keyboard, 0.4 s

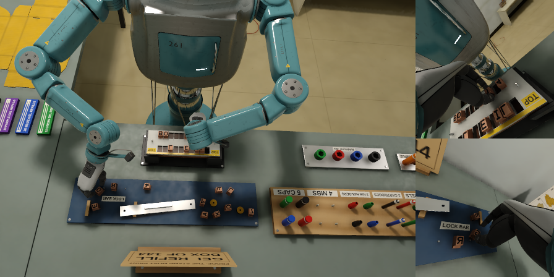R -259 968 304, 0 100 0, -55 0 -84, 14, tips 15 27 124, 15 67 125, 6 44 74. L 54 935 496, -2 100 0, 3 0 -100, 6, tips 15 -32 125, 16 -61 126, 7 -45 63. Base. Camera 1017, 9 89 46, 100 -10 0

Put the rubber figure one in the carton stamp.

R> f21 x6 thumb 1 4 0 index 0 -4 0 L> r3 z2 thumb 0 2 0 index 0 -2 0
